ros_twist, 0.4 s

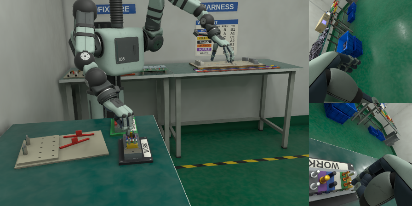R 593 -352 76, 8 2 -100, 98 20 8, 0, tips 18 37 67, 15 42 105, 5 37 63, -8 34 56. L 481 289 236, 0 0 -100, -100 0 0, 81, tips 13 10 103, 18 -89 104, 3 -89 105, -11 -90 102. Base. Camera 1299 -837 416, -73 63 -27, 66 75 -3

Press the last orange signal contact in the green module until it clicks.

right_twist: {linear: {x: -0.001, y: -0.001, z: -0.019}, angular: {x: 0.00, y: 0.00, z: 0.00}}
right_gripper: {position: 0.000}
right_thumb: {thumb_x: 0.000, thumb_y: 0.000, thumb_z: 0.000}
right_index: {index_x: 0.000, index_y: 0.000, index_z: 0.000}
right_middle: {middle_x: 0.000, middle_y: 0.000, middle_z: 0.000}
right_ring: {ring_x: 0.000, ring_y: 0.000, ring_z: 0.000}
left_twist: {linear: {x: 0.000, y: 0.000, z: 0.000}, angular: {x: 0.00, y: 0.00, z: 0.00}}
left_gripper: {position: 0.081}
left_thumb: {thumb_x: 0.000, thumb_y: 0.000, thumb_z: 0.000}
left_index: {index_x: 0.000, index_y: 0.000, index_z: 0.000}
left_middle: {middle_x: 0.000, middle_y: 0.000, middle_z: 0.000}
left_ring: {ring_x: 0.000, ring_y: 0.000, ring_z: 0.000}
cmd_vel: {linear: {x: 0.000, y: 0.000}, angular: {z: 0.000}}
